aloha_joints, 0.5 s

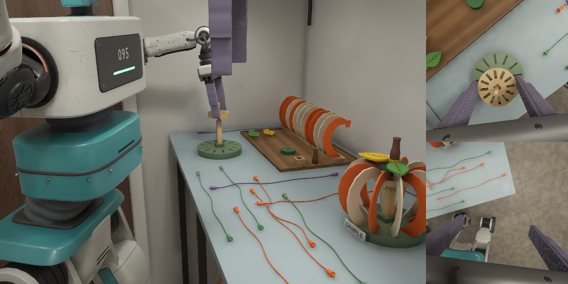R joints 152 34 -123 93 -42 97 -133, 396 -192 403, 0 0 -100, 0 -100 0, 128. L joints 100 125 -90 118 -89 90 -13, 229 560 149, 18 -2 -98, -10 -99 0, 72. Torso joints 355. Base. Camera 487 -731 459, -20 93 -30, 98 21 -2
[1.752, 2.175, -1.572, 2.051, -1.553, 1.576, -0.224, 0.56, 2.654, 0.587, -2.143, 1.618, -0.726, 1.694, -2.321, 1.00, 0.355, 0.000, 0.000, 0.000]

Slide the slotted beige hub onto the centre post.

[1.739, 2.183, -1.625, 2.053, -1.577, 1.516, -0.230, 0.66, 2.654, 0.585, -2.142, 1.616, -0.725, 1.695, -2.322, 1.00, 0.354, 0.000, 0.000, 0.000]
